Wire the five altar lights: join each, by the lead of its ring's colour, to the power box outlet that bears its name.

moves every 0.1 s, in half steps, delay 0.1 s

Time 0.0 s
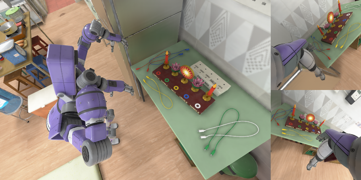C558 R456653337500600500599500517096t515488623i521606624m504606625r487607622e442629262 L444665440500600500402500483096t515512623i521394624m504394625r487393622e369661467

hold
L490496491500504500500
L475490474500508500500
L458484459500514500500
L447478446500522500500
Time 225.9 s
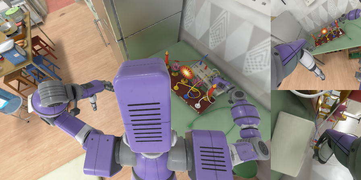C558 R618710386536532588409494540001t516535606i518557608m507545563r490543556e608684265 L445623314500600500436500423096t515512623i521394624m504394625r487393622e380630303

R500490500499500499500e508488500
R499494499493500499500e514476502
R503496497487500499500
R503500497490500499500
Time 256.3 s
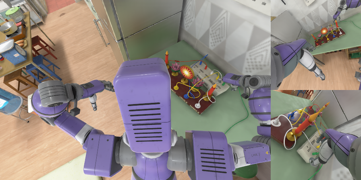C558 R616696358520597516437501577044t516507620i515587621m506544574r490541566e616669263 L445623314500600500436500423096t515512623i521394624m504394625r487393622e380630303

hold
hold
hold
hold
R509510476t499502496i500496494
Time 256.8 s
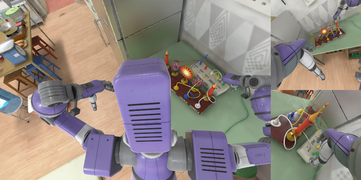C558 R616696358520597516437500577044t516507620i515587621m506544574r490541566e618662261 L445623314500600500436500423096t515512623i521394624m504394625r487393622e379630303

R518520451t500509487i501491486
R521528427t501512487i501489487e490534434
R519532414t501511490i501490492
R507538401t501509496i501490498
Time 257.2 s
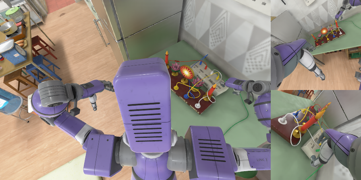C558 R618699349520596517437500577031t516515610i516578609m506544574r490541566e618664253 L445623314501600500436500423096t515512623i521394624m504394625r487393622e380630303

R491534394t501505499i501495500
R474532392i501495500
R462532393i500497500
R456532400492494506500i500497500
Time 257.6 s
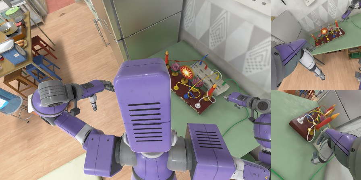C558 R618706328520596517437500578019t517523606i517570608m506544574r490541566e608680235 L445623314500600500436500423096t515512623i521394624m504394625r487393622e380630303

R455528410486488512500t500503500
R456526417481482515500t500502500
R458524421477478519500t500505498i501495498m500500499r500500499
R463522428475478521500t500502500i500499500m500500501r500500501
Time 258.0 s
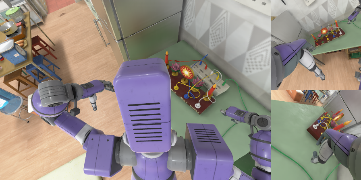C558 R609711308514598511432501573015t517525607i517567608m506544574r490541566e599685222 L445623314500600500436500423096t515512623i521394624m504394625r487393622e380630303

R464520435473480521500t501505499i501495499m500500499r500500499
R466520436473478521500t500500501i499502501m500500501r500500501
R467520438473478521500
R466520439473480521500
